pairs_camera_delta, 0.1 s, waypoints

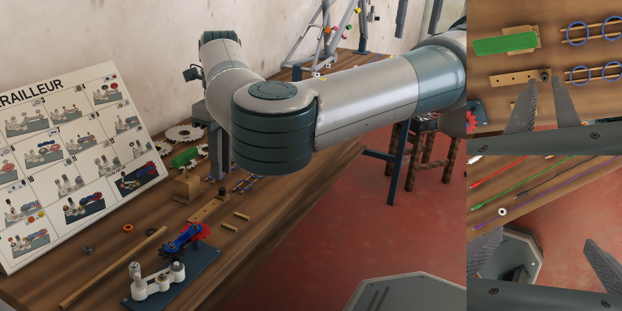R 606 -410 1467, 0 89 46, 93 -17 33, 128. L -26 31 949, 0 89 46, 56 -38 74, 23. Base. Camera 1323, 0 -89 -46

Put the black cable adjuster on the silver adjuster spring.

R: position x=+0 y=+0 z=-1 | L: position x=+2 y=+12 z=+4 rotation rx=+0.1 ry=+0.1 rz=-0.1 grip=-1 | base forward=+0 left=+0 turn_left=+0.0
